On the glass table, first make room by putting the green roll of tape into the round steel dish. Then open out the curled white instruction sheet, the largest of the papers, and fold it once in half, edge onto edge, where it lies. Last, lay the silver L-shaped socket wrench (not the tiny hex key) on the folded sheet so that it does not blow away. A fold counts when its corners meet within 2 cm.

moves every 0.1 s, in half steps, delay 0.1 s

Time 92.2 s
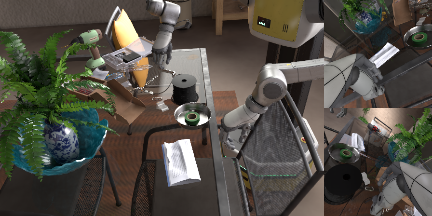C537 R490678553499600500451500413017t516526622i518572624m507547580r489543571e488606659 L548683433513599501599487506017t516466634i525433636m507433636r489433631e651614440

R502520608t500501500i500501500m500501500r500500501
R504534604m500500501r500500501
R502552598
R501568586500502500500
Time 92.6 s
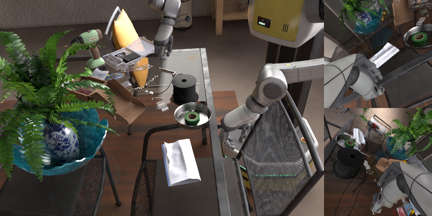C537 R492681576499600500450500413013t516530622i518571623m507547579r489543571e501599678 L548683434513599501599487506017t516466634i525433636m507433636r489433631e651614440

R501578574
R500576560
R498560544
R499540530
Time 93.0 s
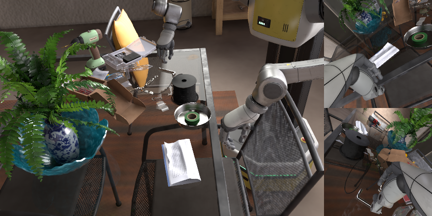C537 R492696592499600500450499414014t516530622i518572623m507547580r489543571e507597685 L548683433513599501599487506017t516466634i525433636m507433636r489433631e651614440

R497520514
hold
R498502500
hold
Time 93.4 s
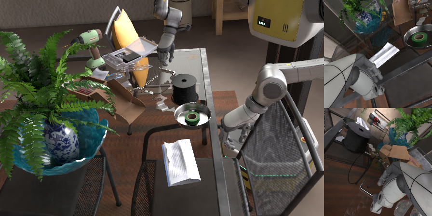C537 R493701596499600500450500414014t516530622i518572623m507547580r489543571e507598686 L548683433513599501599487506017t516466634i525433636m507433636r489433631e651614440

R496506500
R496520500500500498500
R496534498
R494538498500498498500
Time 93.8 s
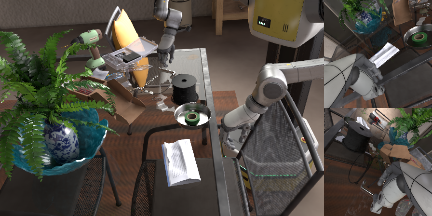C537 R493703596500600500450500414014t516530622i518572623m507547580r489543571e507599685 L548683433513599501599487506017t516466634i525433636m507433636r489433631e651614440

R496536500
R496532502
R498526500
R496516500
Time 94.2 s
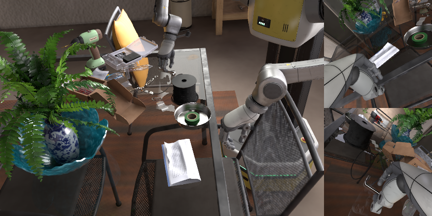C537 R493710595500600500451500413014t516530622i518572623m507547580r489543571e504603683 L548683433513599501599487506017t516466634i525433636m507433636r489433631e651614440

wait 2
Rt500501500
Rt500504500i500496500
Rt501505500
Rt501505500i501495500
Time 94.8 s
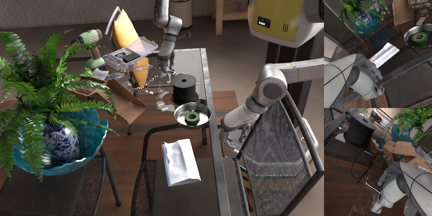C537 R493711595500600500450500413012t516531622i518572623m507547580r489543571e503604683 L548683433513599501599487506017t516466634i525433636m507433636r489433631e651614440

Rt501505500i501495500
Rt501505500
Rt501505500i500495500
Rt501505500i500495500
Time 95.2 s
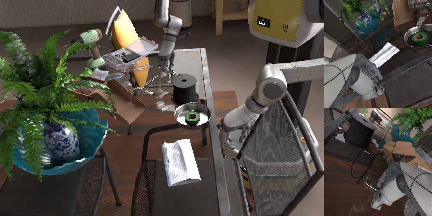C537 R493711595500600500450500413003t517537622i519565624m507547580r489543571e503604683 L548683433513599501599487506017t516466634i525433636m507433636r489433631e651614440

Rt501505500i500495500
Rt501505500i501495500
Rt501504500i501495500
Rt500502499i500497499
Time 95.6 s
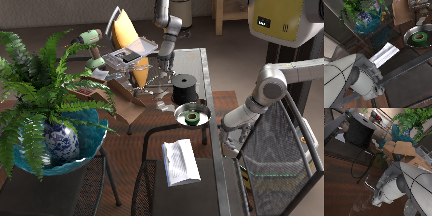C537 R493711595500600500450500413000t518542623i519561624m507547580r489543571e503604683 L548683433513599501599487506017t516466634i525433636m507433636r489433631e651614440

R498506500t501506497i501494496m500500498r500501497
Rt501510495i502491494m500500496r500500497
Rt501511496r500500497
Rt501511496m500500497r500500497
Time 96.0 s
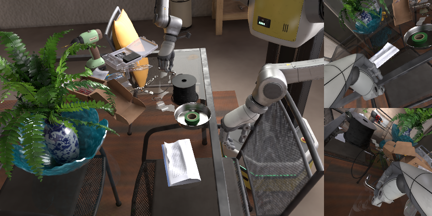C537 R493711595500600500450500413000t518542622i519560624m507547578r489544569e503604683 L548683433513599501599487506017t516466634i525433636m507433636r489433631e651614440

Rt501511496i501490495m500500497r500500497
Rt501510496m500500497r500500497
R496494502t501510496m500500497r500501497
R496480502t501511495m500500497r500501497
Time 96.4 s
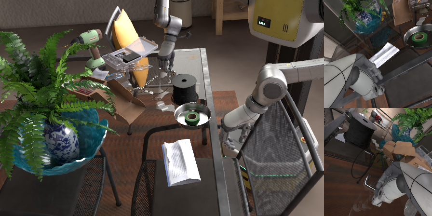C537 R493711595500600500450500413000t518542623i519560624m507547574r489544565e503605683 L548683433513599501599487506017t516466634i525433636m507433636r489433631e651614440

R496462496
R498450490500502500500t501511495m500500497r500501497
R499432480500504500500
R497414470500504500500
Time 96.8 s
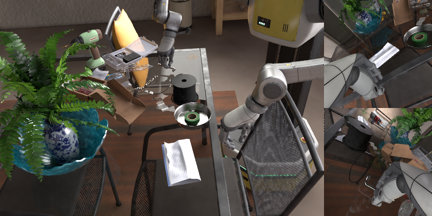C537 R493704594500600500450500413000t518542623i519560624m507547570r489545562e505600684 L548683434513599501599487506017t516466634i525433636m507433636r489433631e651614440

R498410454500504500500t501511495m500501499r500501499
R496416440500506498500
R499436422500508498500
R500458406498510500500
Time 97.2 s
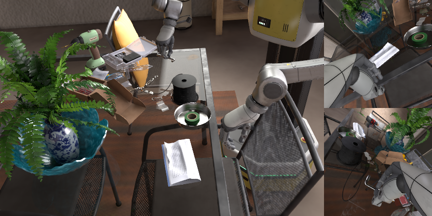C537 R493685585500600501447500415000t518542623i519560624m507548568r489546560e506596684 L548683433513599501599487506017t516466634i525433636m507433636r489433631e651614440

R498478394498510500500
R498492390500510500500e424550393
R500500390500510500500e433542381
R500502390500508502500e443540376
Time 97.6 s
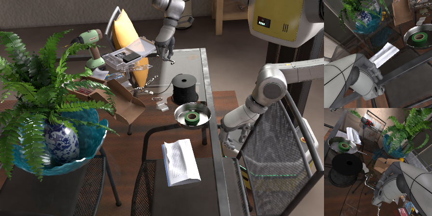C537 R493678564501600500441501420000t518542623i519560624m507548568r489546560e493605667 L548683433513599501599487506017t516466634i525433636m507433636r489433631e651614440

R500504392500508502500
R500502390498510500500
R500504390498510500500
R500504390500510502500
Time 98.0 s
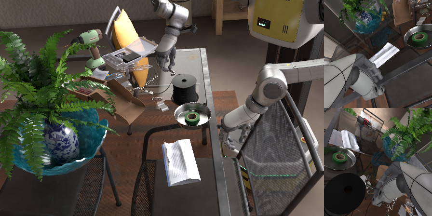C537 R494678540501600500435501424000t518542623i519560624m507548568r489546560e483613642 L548683433513599501599487506017t516466634i525433636m507433636r489433631e651615440

R500504390500510502500
R502504390498510500500
R500504392498508500500
R498504392498508502500
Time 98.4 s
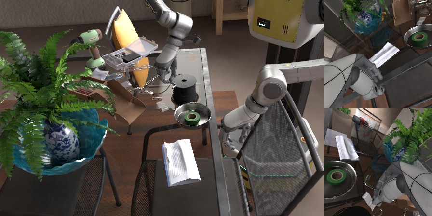C537 R495678516501600501430501429000t518542623i519560624m507548568r489546560e480618617 L548683433513599501599487506017t516466634i525433636m507433636r489433631e651615440

R500504390498510502500
R500502390498510502500
R498504390500510502500
R498506392500510502500
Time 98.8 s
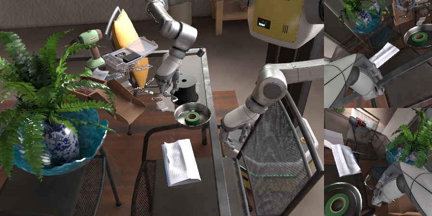C537 R496678493501600501425501434000t518542623i519560624m507548568r489546560e485621593 L548683433513599501599487506017t516466634i525433636m507433636r489433631e651615440

R500514392498510500500
R498522392498508500500
R498536398498508502500
R498550404498508502500
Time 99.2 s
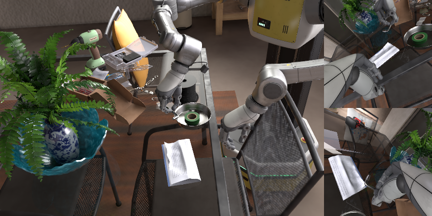C537 R496680470501600501420502440000t518542623i519560624m507548568r489546560e495623571 L548683433513599501599487506017t516466634i525433636m507433636r489433631e651615440

R498564412496506502500
R497570422
R496562440496502502500
R496546458
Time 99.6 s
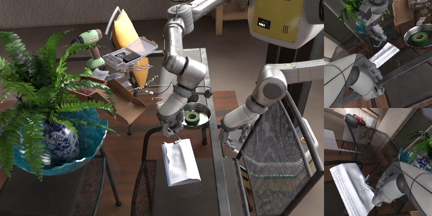C537 R497692451501600501418502443000t518542623i519561624m507548568r489546560e510629553 L548683433513599501599487506017t516466634i525433636m507433636r489433631e651615440

R493528478498502502500
hold
R494504500498500502500
hold
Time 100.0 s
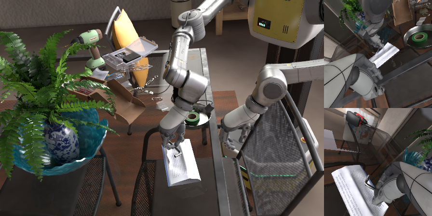C537 R497698445501600501417501444000t518542623i519561624m507548568r489546560e519632546 L548683433513599501599487506017t516466634i525433636m507433636r489433631e651615440

R496504502
hold
R498508502
R500518504
